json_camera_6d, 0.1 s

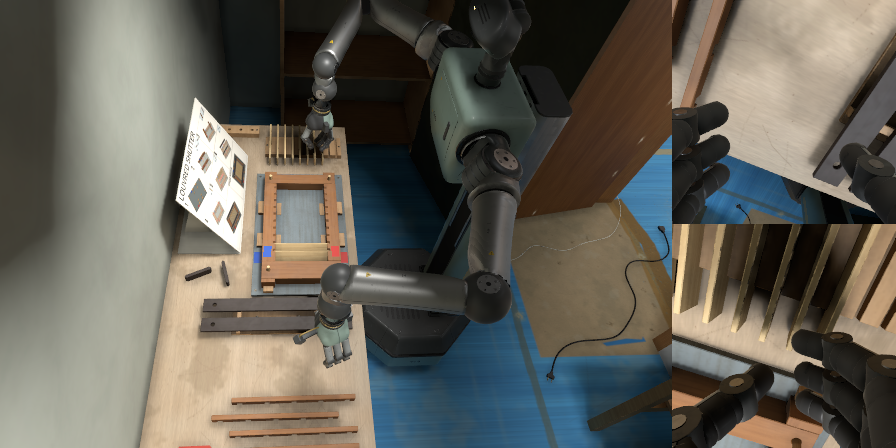R -72 -279 1673, -16 61 77, 89 -26 38, 13, tips 0 -16 145, 23 14 147, 0 14 146, -23 14 147. L -21 300 1210, -9 58 81, -42 -76 50, 72, tips 0 46 145, 23 -44 147, 0 -44 146, -23 -44 147. Base. Camera 1289, 9 -59 -81
{"right": {"position": [-0.072, -0.279, 1.673], "rotation": [-0.434, -0.747, 0.504, 0.887, -0.258, 0.383], "gripper": 0.013, "thumb": [0.000, -0.016, 0.145], "index": [0.023, 0.014, 0.147], "middle": [0.000, 0.014, 0.146], "ring": [-0.023, 0.014, 0.147]}, "left": {"position": [-0.021, 0.300, 1.210], "rotation": [-0.902, 0.300, -0.310, -0.423, -0.757, 0.498], "gripper": 0.072, "thumb": [0.000, 0.046, 0.145], "index": [0.023, -0.044, 0.147], "middle": [0.000, -0.044, 0.146], "ring": [-0.023, -0.044, 0.147]}, "base": [0.000, 0.000, 0.000]}

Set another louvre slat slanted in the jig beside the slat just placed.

{"right": {"position": [-0.060, -0.321, 1.718], "rotation": [-0.242, -0.795, 0.556, 0.967, -0.152, 0.203], "gripper": 0.012, "thumb": [0.000, -0.016, 0.145], "index": [0.023, 0.014, 0.146], "middle": [0.000, 0.014, 0.146], "ring": [-0.023, 0.014, 0.147]}, "left": {"position": [-0.021, 0.300, 1.211], "rotation": [-0.902, 0.300, -0.309, -0.423, -0.757, 0.499], "gripper": 0.072, "thumb": [0.000, 0.047, 0.145], "index": [0.023, -0.045, 0.147], "middle": [0.000, -0.044, 0.147], "ring": [-0.023, -0.045, 0.147]}, "base": [0.000, 0.000, 0.000]}
